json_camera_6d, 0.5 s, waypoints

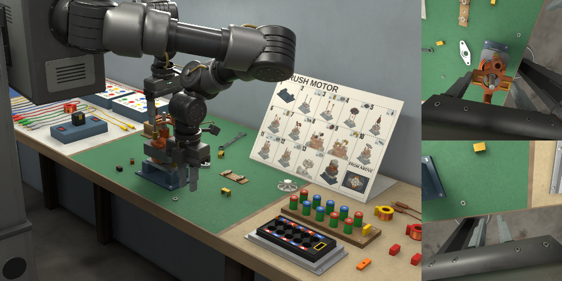R -59 114 1510, -1 92 40, 78 26 -57, 25. L -133 -69 1675, -1 91 41, -68 29 -67, 83. Base. Camera 1678, 1 -92 -40
{"right": {"position": [-0.059, 0.114, 1.510], "rotation": [0.628, -0.306, 0.715, 0.778, 0.258, -0.573], "gripper": 0.025}, "left": {"position": [-0.133, -0.069, 1.675], "rotation": [0.729, 0.285, -0.623, -0.685, 0.288, -0.669], "gripper": 0.083}, "base": [0.000, 0.000, 0.000]}

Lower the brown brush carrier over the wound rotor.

{"right": {"position": [-0.059, 0.113, 1.510], "rotation": [0.628, -0.306, 0.715, 0.778, 0.258, -0.573], "gripper": 0.025}, "left": {"position": [-0.134, -0.031, 1.692], "rotation": [0.729, 0.285, -0.623, -0.685, 0.288, -0.669], "gripper": 0.080}, "base": [0.000, 0.000, 0.000]}
